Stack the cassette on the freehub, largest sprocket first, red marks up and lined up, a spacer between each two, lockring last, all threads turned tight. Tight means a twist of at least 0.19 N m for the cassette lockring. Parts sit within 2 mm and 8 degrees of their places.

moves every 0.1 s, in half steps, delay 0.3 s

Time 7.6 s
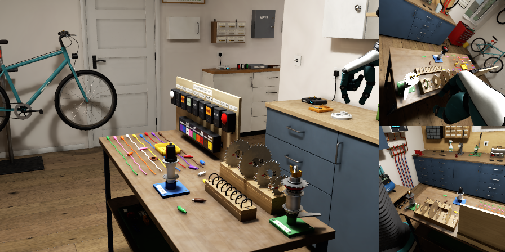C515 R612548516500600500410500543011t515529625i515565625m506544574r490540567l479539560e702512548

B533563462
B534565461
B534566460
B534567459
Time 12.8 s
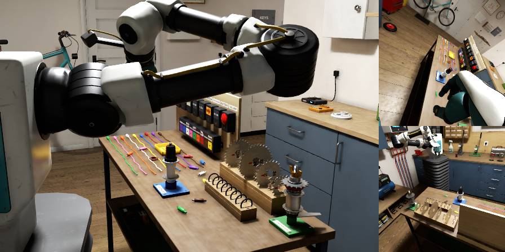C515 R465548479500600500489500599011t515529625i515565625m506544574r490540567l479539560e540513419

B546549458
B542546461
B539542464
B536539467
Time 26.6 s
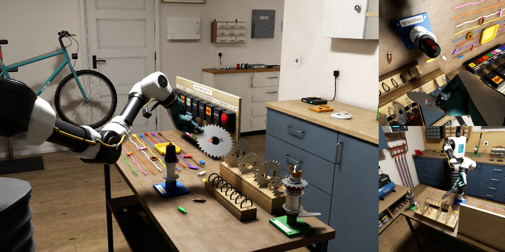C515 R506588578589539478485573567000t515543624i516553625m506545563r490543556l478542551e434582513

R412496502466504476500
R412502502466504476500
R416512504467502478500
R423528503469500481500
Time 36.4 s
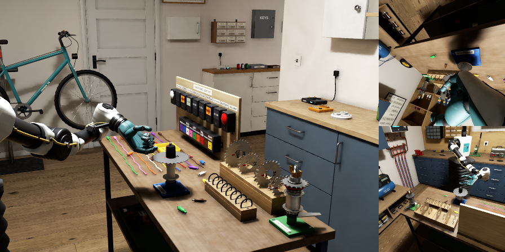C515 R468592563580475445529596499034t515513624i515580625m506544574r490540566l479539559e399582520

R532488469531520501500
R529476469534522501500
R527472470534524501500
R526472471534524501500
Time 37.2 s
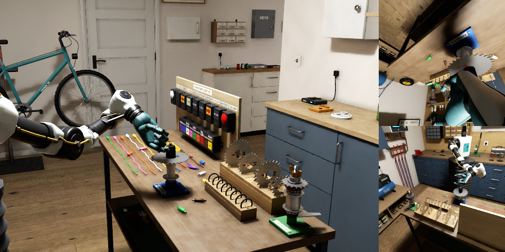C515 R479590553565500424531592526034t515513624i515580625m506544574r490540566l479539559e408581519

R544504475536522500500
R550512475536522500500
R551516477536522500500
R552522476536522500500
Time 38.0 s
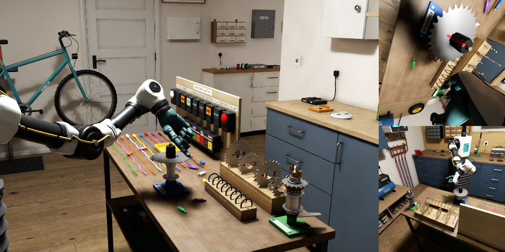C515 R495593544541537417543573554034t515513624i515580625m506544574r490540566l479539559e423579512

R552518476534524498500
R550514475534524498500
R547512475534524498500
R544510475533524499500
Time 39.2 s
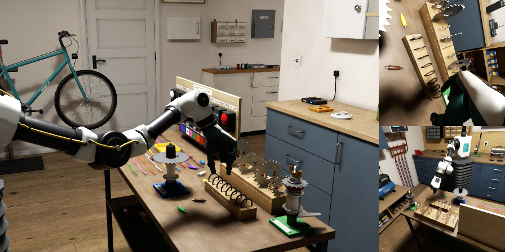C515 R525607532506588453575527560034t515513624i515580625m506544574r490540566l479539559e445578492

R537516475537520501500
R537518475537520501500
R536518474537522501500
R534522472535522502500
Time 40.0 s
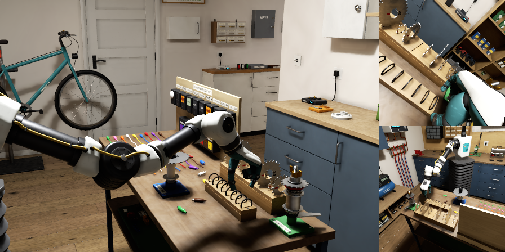C515 R541616525497600500590503543034t515513624i515580625m506544574r490540566l479539559e454580470

hold
R497498500500500500500
hold
R496494498
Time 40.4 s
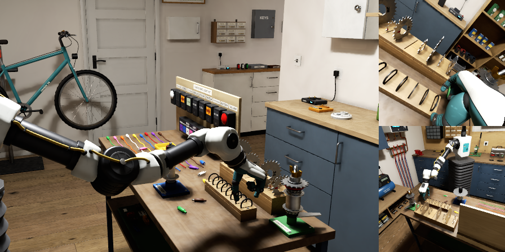C515 R543624523497600508592500539034t515513624i515580625m506544574r490540566l479539559e454581465

R496502498
R496514498
R494522499
R496524498
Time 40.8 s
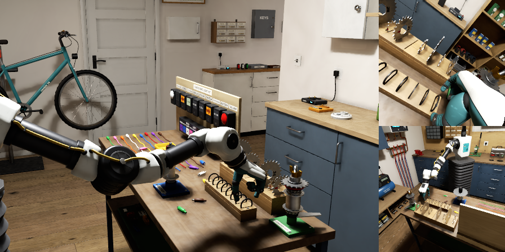C515 R543623524497600508592500539034t515513624i515580625m506544574r490540566l479539559e454581466

R496518498
hold
hold
hold
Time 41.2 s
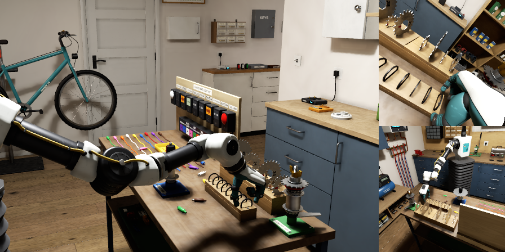C515 R543628524496600508592500539034t515513624i515580625m506544574r490540566l479539559e453582467

Rt500505500i500495500
hold
Rt500505500i500495500
Rt500504500i500495500
Rt500504500i500495500
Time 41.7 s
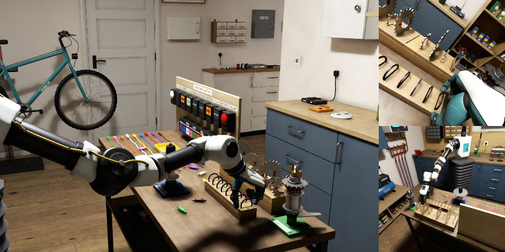C515 R543629524497600508592500539030t515515624i515577625m506544574r490540566l479539559e453583467

Rt500504500i499500500
Rt500502500i500497500
Rm500500498r500500498l500500499
Rt500502499i501494499m500500497l500500498
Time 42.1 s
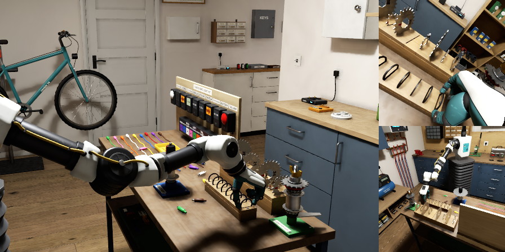C515 R543629524497600508592500539025t515519625i515574626m506544574r490540566l479539559e453583467

Rt500503499r500500498
hold
hold
R496484498
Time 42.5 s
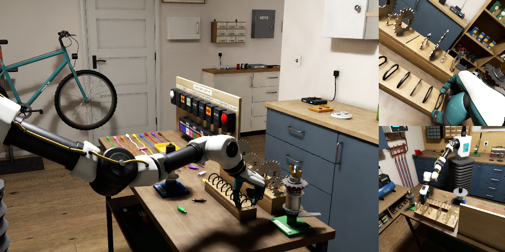C515 R543629524497600508592500539024t515519624i515573626m506544572r490540564l478539558e453583467

R496470498
R496454498
R494444499499498498500
R483438511491494492500
R472436525482490487500
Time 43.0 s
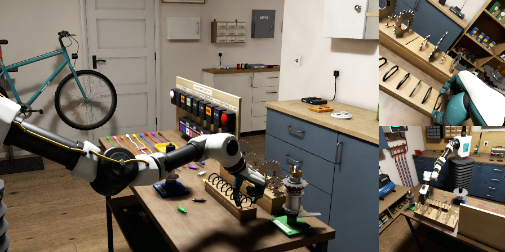C515 R543627524497600508592500539024t515519624i515573625m506544571r490540563l478539557e454582467

R459448538474488480500
R454460542471490477500
R451470545469490474500
R451472545469492474500
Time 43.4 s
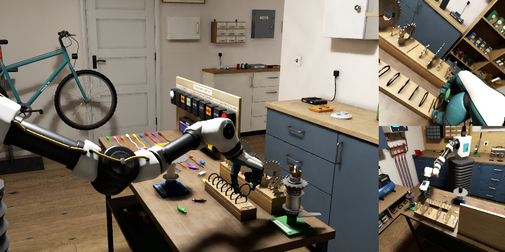C515 R541616526501600502591498542024t515519624i515573625m506544571r490540563l478539557e454581466

R448474547467492475500
R446472551467492475500
R441472555466492474500
R437474556466492474500
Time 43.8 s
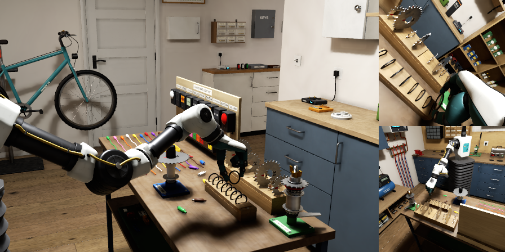C515 R533610534518597482587493549024t515519624i515573625m506544571r490540563l478539557e448587476

R432474560467490475500
R430472559467490475500
R430472559469488474500
R430474556469488474500
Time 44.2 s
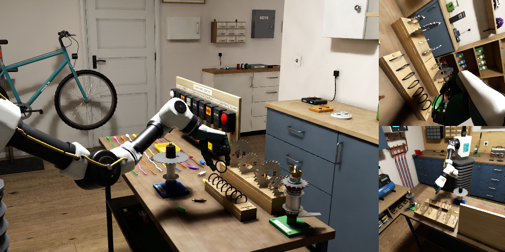C515 R523605544536586463582490556024t515519624i515573625m506544571r490540563l478539557e437590490

R430476554469488474500
R431476548469488474500
R436476541469490474500
R438476537469490474500
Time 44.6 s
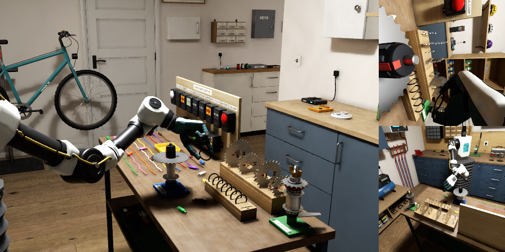C515 R510600555553568449576489564024t515519624i515573625m506544571r490540563l478539557e424592501

R440478538470490473500
R440480538469490474500
R439484539469490474500
R442488539470490475500
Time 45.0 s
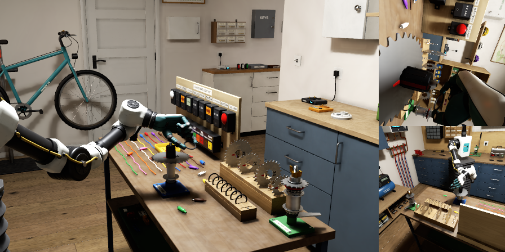C515 R498595564567545441569491572024t515519624i515573625m506544571r490540563l478539557e414593508

R450506533474492480500
R462524526479494486500
R479536515488496492500
R491538505
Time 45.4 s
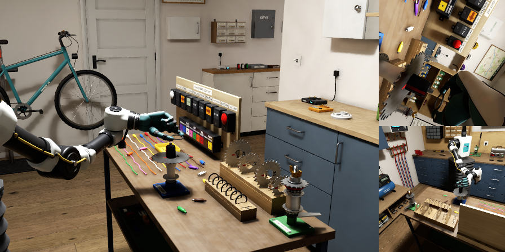C515 R487591572577520439563496578024t515519624i515573625m506544571r490540563l478539557e406593511

R497526497
hold
hold
hold
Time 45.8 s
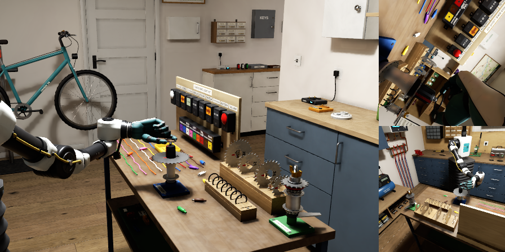C515 R482597576580508440560499580024t515519624i515573625m506544571r490540563l478539557e403593512

hold
R497502500
R500508500499500498500
R499514498
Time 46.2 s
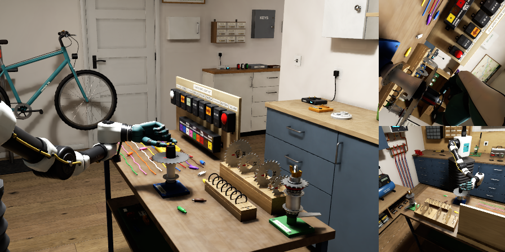C515 R482599576580508440560499580024t515519624i515573625m506544571r490540563l478539557e403593512

R499514498
R497508497
hold
R499496498
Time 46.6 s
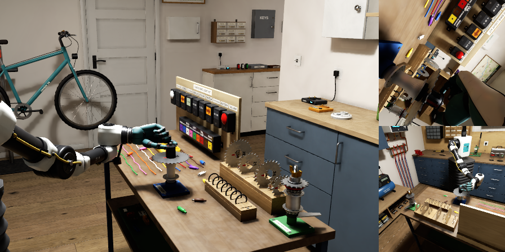C515 R482601576580508440560499580024t515519624i515573625m506544571r490540563l478539557e403593512

R497498500
hold
R495498497t501504500i500497500m500500499r500501499l501500499
R496508498
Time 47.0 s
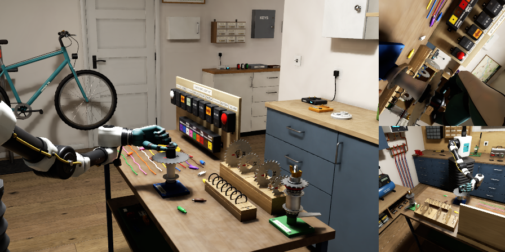C515 R482602576580508440560499580024t515519624i515572625m506544571r490540563l478539557e404593512

R496520498
R499526498
R499524498
R499514498
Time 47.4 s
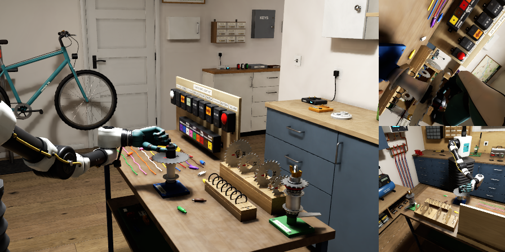C515 R482603576580508440560499580024t515519624i515573626m506544570r490541563l479539557e403593512

R497502497502500499500
R497496497
hold
hold
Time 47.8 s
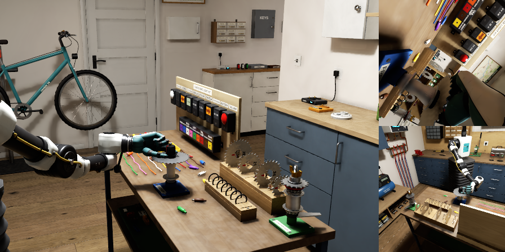C515 R482609576580507440560499580024t515519624i515573626m506544570r490541563l479539557e404592512

Rt500502500i500498500
Rt500501500i500500501
Rt500498500i500502500
Rt500496500i500504500
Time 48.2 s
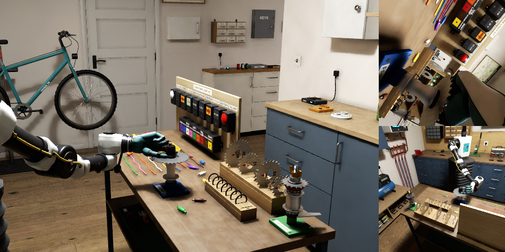C515 R482609576580508440560499580024t515519624i515573626m506544570r490541563l479539557e404592512

Rt500494500i500506499m500500501r500500501l500500501
Rt500497500i500506499m500500503r500500502l500500502
hold
Ri500501500m500500503r500500502l500500502
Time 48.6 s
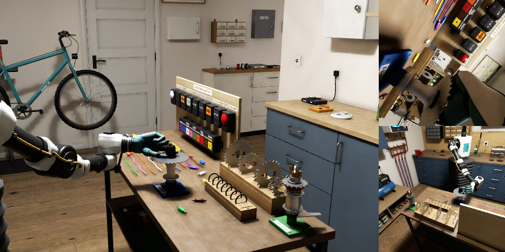C515 R482609576580508440560499580029t515516625i515576626m506544570r490541563l479539557e404592512

R493486503
R482468512r500499501
R473440517t500512500i500488500
R471416518
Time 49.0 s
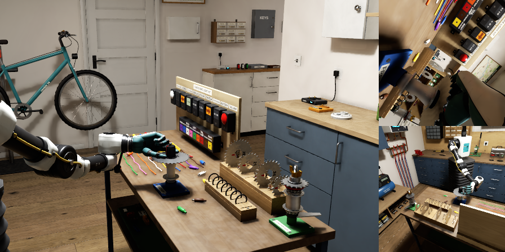C515 R482609576580507440560499580033t515514625i515581625m506544574r491541565l479539559e404592512

R477410513t500512500i500488500
R488422504t500502499i501497499m500500499l500500499
R496450498t500502500i500496500m499500500l500499500
R499474498t500502499l501500500
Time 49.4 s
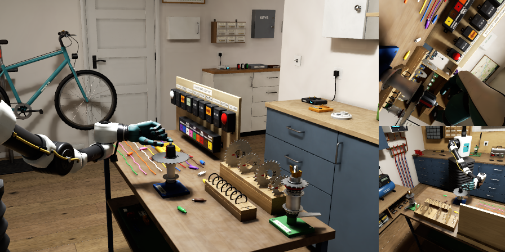C515 R478597580580508440560499580018t515524625i515570625m506544574r491540566l479539559e402591514

Ri500497500m500500498r499500498l500500499
Rm501500500r499500500l500501500
R496496498t500501500i500498499m500500499r500500499l500500499
Rt500499501i500499500m500500501r500500501l500500501 B501499501
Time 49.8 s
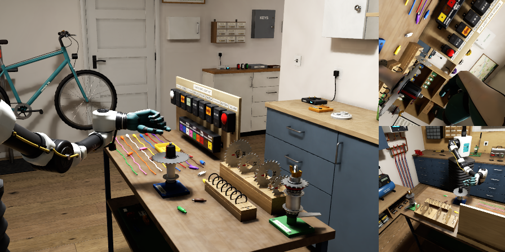C515 R477589580580508440560499580012t515528624i515566625m506544574r491540566l479539559e401590515

Rt500500501i500499500m500500499r500500499l500500499 B505493511
Rt500501500i500498500r500501499 B511484525
Rt499500500i500501500m500500501r500500501l500500501 B515478535
B514480532
Rt500499500 B508489518
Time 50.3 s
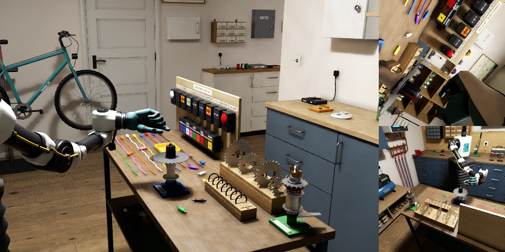C515 R476588581580507441559498580011t515528624i516564625m506544573r490540565l478539559e401590516

hold
Rl501500500
hold
hold
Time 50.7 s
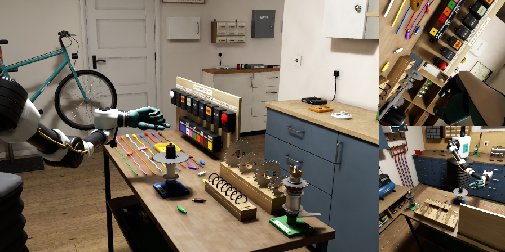C515 R477590597585508448552499585011t515528624i516565625m506543574r490540566l478539560e405589524

hold
hold
hold
hold
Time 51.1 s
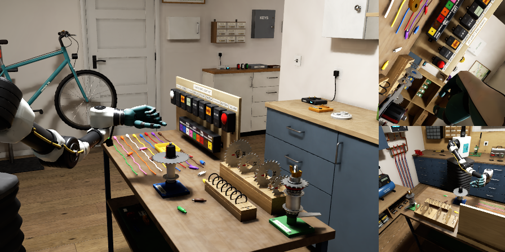C515 R474588595585507448553498585011t515528624i516565625m506543574r490540566l479539560e404590524

hold
hold
R515506493498498507500
R535518490497494513500
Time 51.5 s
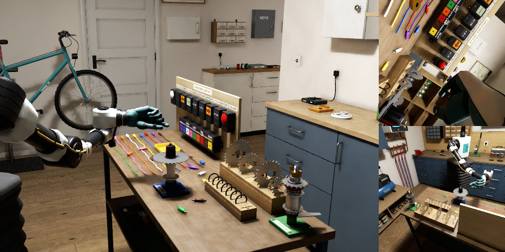C515 R475589596585508448553499585011t515528624i516565625m506543574r490540566l479539560e405589524

R557526485498484517500
R567526484499474518500
R567518484501468520500
R564512484502466519500
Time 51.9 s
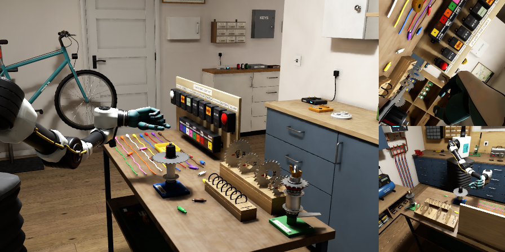C515 R478590595585510449551502586011t515528624i516565625m506544574r490540566l479539560e406590523

R560508485504468520500
R558508486502468522500
R558504489502468522500
R554502490502468522500
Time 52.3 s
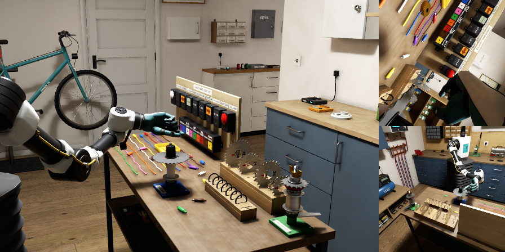C515 R492596593592522466533507594011t515528624i516565625m506544574r490540566l479539560e414598515

R552498491504466520500
R551498493505466519500
R551500490505466519500
R549498491505466519500
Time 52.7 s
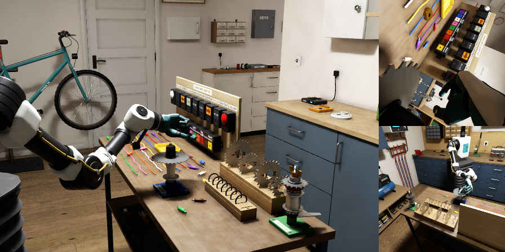C515 R504598592593536487510509599011t515528624i516565625m506544574r490540566l479539560e425600507

R545500492505466519500
R545502495507466518500
R546508496507466518500
R550510501507470518500
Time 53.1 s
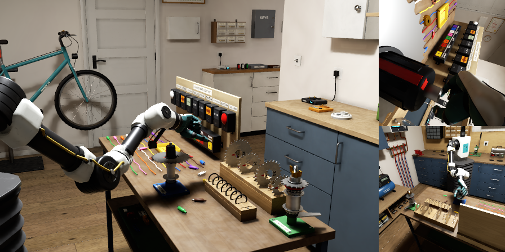C515 R513599591589546507489507599011t515528624i516565625m506544574r490540566l479539560e438598499

R546516506506480513500
R534518511
R516512507
R503502503
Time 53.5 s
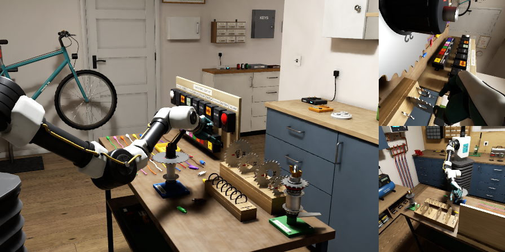C515 R524601592577556530464500593011t515528624i516565625m506544574r490540566l479539560e449591494

hold
hold
R511504504
R524514511
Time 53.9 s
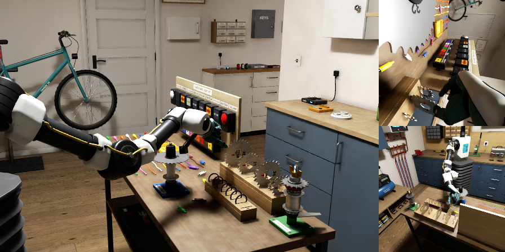C515 R529604594575558534461497592011t515528624i516565625m506544574r490540566l479539560e451586497

R530520515
R524518511
R514508504500500497500
hold
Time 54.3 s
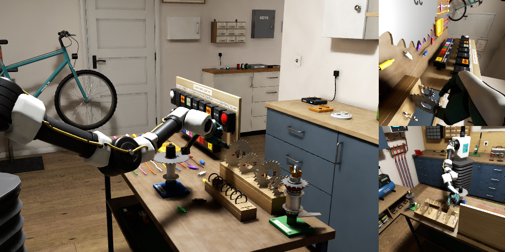C515 R532606595575558534461497592011t515528624i516565625m506544574r490540566l479539560e451583500

hold
hold
hold
R496496498t500505500i500497500
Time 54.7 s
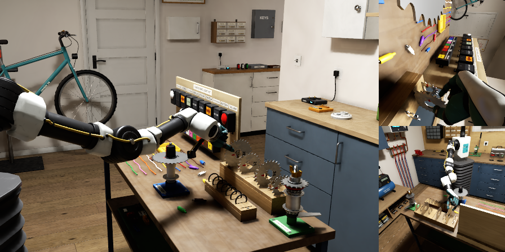C515 R536609597575557534461498592011t515528624i516565625m506544574r490540566l479539560e451578505

hold
Ri500497500
Rt500504500i500496500
Rt500504500
